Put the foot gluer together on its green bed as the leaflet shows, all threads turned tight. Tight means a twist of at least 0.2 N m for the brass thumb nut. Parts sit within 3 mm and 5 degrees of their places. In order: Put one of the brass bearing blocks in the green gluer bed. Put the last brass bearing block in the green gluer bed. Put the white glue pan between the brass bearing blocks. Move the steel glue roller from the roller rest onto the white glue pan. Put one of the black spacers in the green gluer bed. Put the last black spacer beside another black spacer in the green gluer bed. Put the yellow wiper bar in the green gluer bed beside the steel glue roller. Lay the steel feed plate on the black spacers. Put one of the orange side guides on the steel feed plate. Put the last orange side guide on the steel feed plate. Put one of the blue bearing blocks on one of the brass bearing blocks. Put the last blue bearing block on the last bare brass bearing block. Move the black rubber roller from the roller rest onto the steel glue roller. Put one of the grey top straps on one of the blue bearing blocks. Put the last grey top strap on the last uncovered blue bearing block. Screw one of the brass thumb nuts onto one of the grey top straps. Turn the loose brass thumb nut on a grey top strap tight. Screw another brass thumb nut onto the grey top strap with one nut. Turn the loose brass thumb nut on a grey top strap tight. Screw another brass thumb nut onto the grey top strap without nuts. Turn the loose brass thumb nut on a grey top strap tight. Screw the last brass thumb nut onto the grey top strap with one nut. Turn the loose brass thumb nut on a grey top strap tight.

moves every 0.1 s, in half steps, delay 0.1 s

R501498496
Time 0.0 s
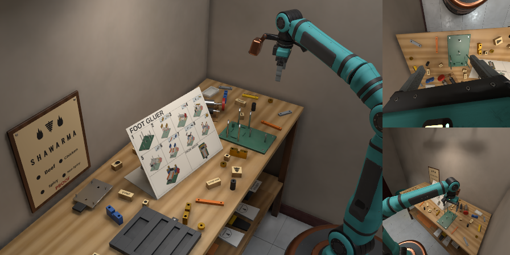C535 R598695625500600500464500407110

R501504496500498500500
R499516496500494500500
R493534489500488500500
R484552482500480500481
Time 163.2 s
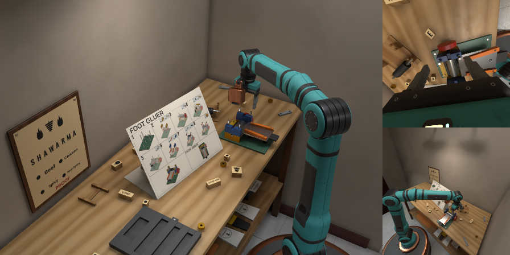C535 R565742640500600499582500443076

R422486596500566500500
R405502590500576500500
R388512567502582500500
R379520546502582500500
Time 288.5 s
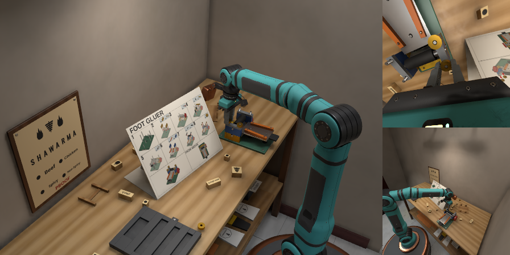C535 R546751615501600499436500423024

R501496496500602500500
R501496496500620500500
R501496496500624500500
R501496496500626500500
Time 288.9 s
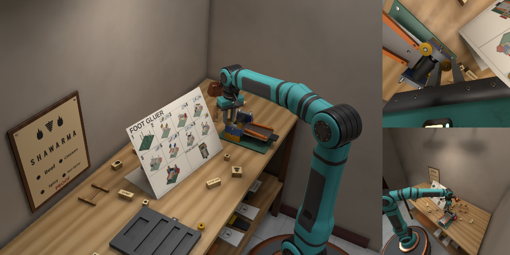C535 R546751615500600499406500466024

R501496496500626500500
R501496496500626498500
R501496496500624498500
R501496496500624498500
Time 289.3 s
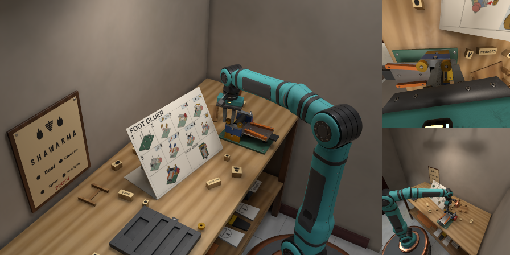C535 R546751615500600499410500543024

R501496496500624498500
R501496496500626498500
R501496496500626498500
R501496496500626500500
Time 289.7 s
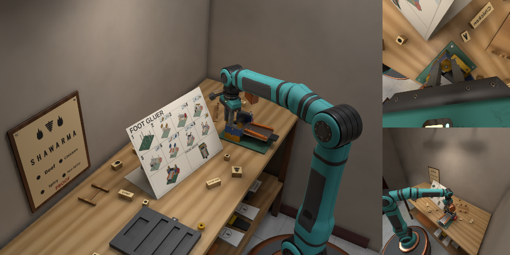C535 R545751615500600500466500594024

R501496496498624500500
R501496496498624500500
R501496496498602500500
R501496496498560500500
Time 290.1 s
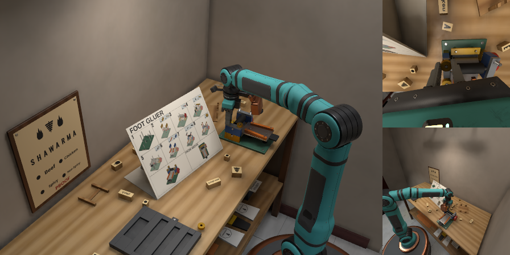C535 R545751615500600500542500591024

R501496496498524500512
hold
hold
hold
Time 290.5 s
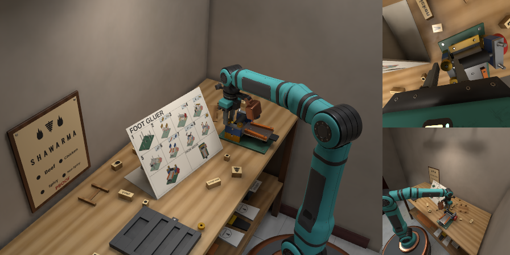C535 R545751615500600500565500576036

R500498498500476500500
R500498498500434500500
R500498498500398500500
R502498498500380500500
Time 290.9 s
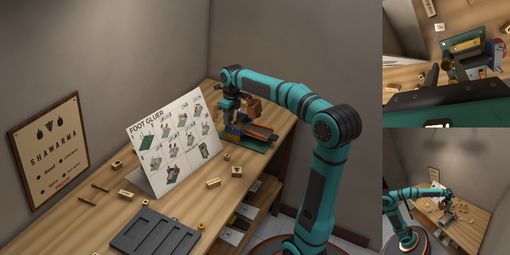C535 R545751615500600499552501585036

R502496498502376502500
R501496496502374502500
R501496496500376502500
R501498496500376500500
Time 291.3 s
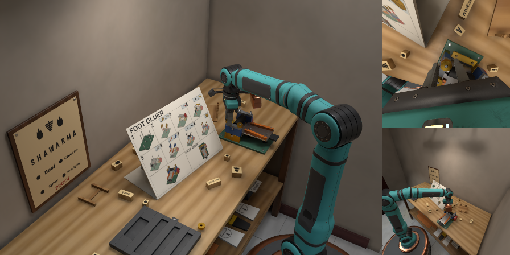C535 R546751615500600499479501598036

R500498498500376500500
R500498498502376500500
R500498498502376502500
R502498498502374502500
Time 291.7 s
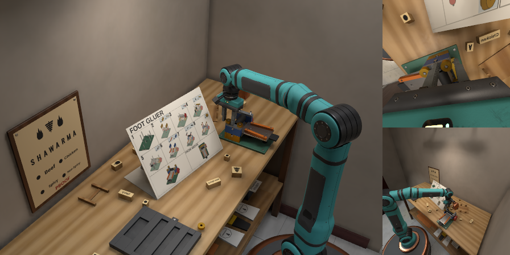C535 R545751615501600499416501554036

R502498498500398502500
R502496498500440500500
hold
hold
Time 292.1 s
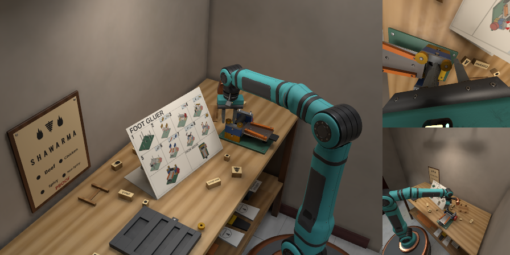C535 R546751615500600499400500493036

R501498496
hold
hold
R500498498500500500478
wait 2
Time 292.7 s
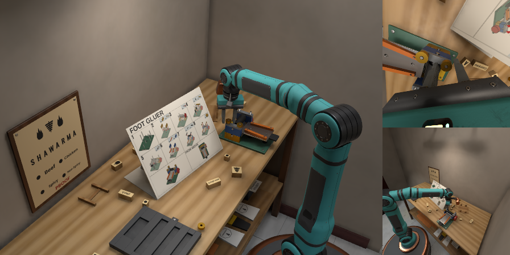C535 R546751615500600499400500492036

hold
R500496498500508500500
R500496498500544500500
R500496498502584500500
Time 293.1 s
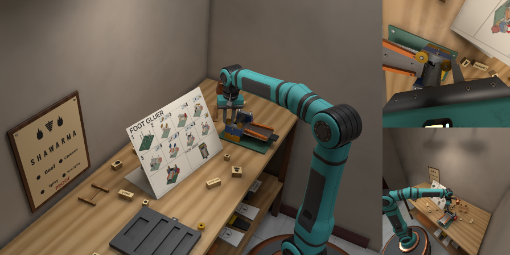C535 R546751615500600499400500493024

R500496498502614500500
R500496498500622500500
R500496498500624500500
R502496498500624498500
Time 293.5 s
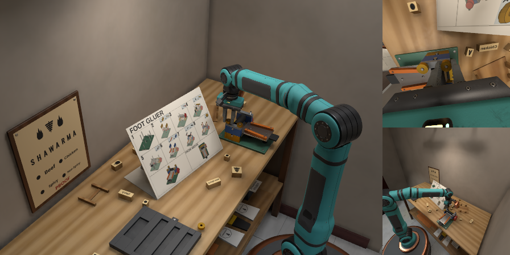C535 R545751615500600499414500551024

R502496498500624498500
R502496498500624498500
R503496496500624498500
R503496496500626498500
